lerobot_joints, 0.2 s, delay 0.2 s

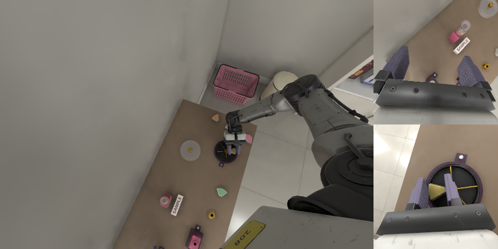R joints 36 50 -104 70 -60 59 -147, 214 -347 43, -59 46 -67, 61 79 0, 33. L joints -60 -6 9 133 47 -39 120, 147 207 217, 68 -30 -67, -40 -91 0, 94. Torso joints 660. Base. Head -39 69. Camera 203 -35 933, 28 -23 -93, -63 -78 0
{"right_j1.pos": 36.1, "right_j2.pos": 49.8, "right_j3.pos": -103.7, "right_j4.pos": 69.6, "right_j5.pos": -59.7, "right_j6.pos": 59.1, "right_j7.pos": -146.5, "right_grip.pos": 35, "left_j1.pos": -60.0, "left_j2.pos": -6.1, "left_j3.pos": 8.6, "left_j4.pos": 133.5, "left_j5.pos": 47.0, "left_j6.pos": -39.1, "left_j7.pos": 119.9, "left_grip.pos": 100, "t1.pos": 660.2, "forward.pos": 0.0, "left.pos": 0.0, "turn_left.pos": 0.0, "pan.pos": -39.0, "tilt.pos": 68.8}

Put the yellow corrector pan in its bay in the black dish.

{"right_j1.pos": 36.2, "right_j2.pos": 50.0, "right_j3.pos": -103.8, "right_j4.pos": 70.0, "right_j5.pos": -59.8, "right_j6.pos": 59.0, "right_j7.pos": -146.3, "right_grip.pos": 51, "left_j1.pos": -60.0, "left_j2.pos": -6.1, "left_j3.pos": 8.6, "left_j4.pos": 133.5, "left_j5.pos": 47.0, "left_j6.pos": -39.1, "left_j7.pos": 119.9, "left_grip.pos": 100, "t1.pos": 660.3, "forward.pos": 0.0, "left.pos": 0.1, "turn_left.pos": 0.0, "pan.pos": -38.8, "tilt.pos": 68.8}
